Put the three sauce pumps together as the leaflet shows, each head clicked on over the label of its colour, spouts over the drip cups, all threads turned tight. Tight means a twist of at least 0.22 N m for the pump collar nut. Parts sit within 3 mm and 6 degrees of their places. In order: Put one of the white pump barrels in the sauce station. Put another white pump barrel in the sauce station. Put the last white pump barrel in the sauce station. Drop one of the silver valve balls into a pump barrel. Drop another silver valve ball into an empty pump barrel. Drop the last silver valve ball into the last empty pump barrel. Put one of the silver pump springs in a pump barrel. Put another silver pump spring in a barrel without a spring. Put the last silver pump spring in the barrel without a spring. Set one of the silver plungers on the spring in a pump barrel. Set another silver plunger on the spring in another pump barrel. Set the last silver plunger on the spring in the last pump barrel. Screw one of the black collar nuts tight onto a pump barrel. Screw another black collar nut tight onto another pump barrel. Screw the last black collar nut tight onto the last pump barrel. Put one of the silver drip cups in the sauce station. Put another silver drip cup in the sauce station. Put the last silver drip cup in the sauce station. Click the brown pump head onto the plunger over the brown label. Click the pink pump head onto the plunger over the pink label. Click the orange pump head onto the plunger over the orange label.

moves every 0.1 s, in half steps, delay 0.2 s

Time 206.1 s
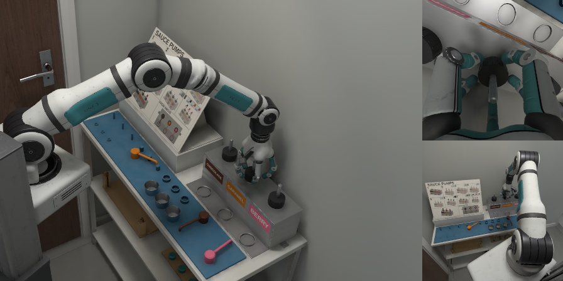C540 R559799560500600500466500594059t500463646i535489647m522530646r478530647l464489647e475687530

R496498498500400500500
R498498499501400498500i499500500
R498498499501400498500t500503500i496501500m498497500r502497500l504501500
R498496499500400500500t500505500i495502500m497496500r503496500l505501500
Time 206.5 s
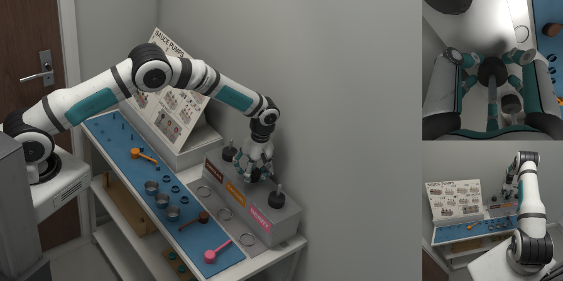C540 R559799560500600500410500544059t500463646i535489647m522530646r478530647l464489647e475687530

R498498499500422500500i495502500
R498498499500464500500t500505500i496501500m497496500r503496500l505501500
R498498499501514498500t500501499i498501499m499499499r501498499l502501499
R498498499501564498500t500504498i493502497m496494497r504494497l507503497
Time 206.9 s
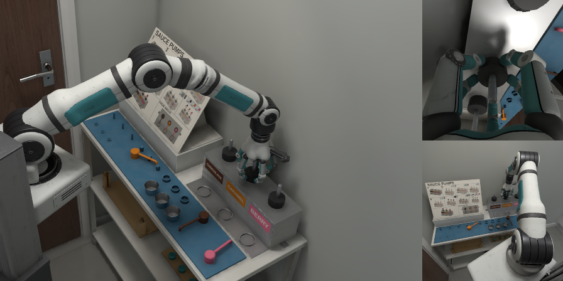C540 R559799560500600500400500491051t500467646i531490647m520527646r480527647l468489647e475687530

R498498499500592500500t500507497i488504495m493490495r507489495l512504495
R498498499500600500500t500508497i487504495m492489495r508488495l513504495
R498496499500600500500m492490495r507489495l512503495
R498496499500600500500
